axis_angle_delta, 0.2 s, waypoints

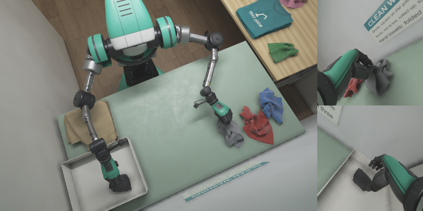R 776 -267 169, 19 1 -98, 98 10 19, 63, tips 15 7 125, 21 85 126, 4 85 125, -13 85 122, -27 83 111. L 681 391 76, 65 24 -72, -67 -26 -70, 0, tips 17 -46 121, 20 -60 125, 3 -57 124, -12 -53 122, -28 -55 109. Base. Camera 791 -33 1206, -28 6 -96, 29 96 -2

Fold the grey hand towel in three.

right position: -2.2 2.1 0.8; rotation: 0.23 -0.42 0.88 3.0; gripper: 5.9; thumb: 0.0 0.2 0.0; index: 0.0 -0.1 0.0; middle: 0.0 0.0 0.0; ring: 0.0 0.0 0.0; little: -0.1 0.3 -0.1
left position: -0.5 -0.8 3.2; rotation: -0.13 0.40 -0.91 3.1; thumb: 0.3 -2.3 -1.2; index: 0.0 2.1 -0.8; middle: 0.1 0.8 -0.3; ring: 0.0 0.1 0.0; little: 0.0 0.0 0.0
base: 0.0 0.0 0.0
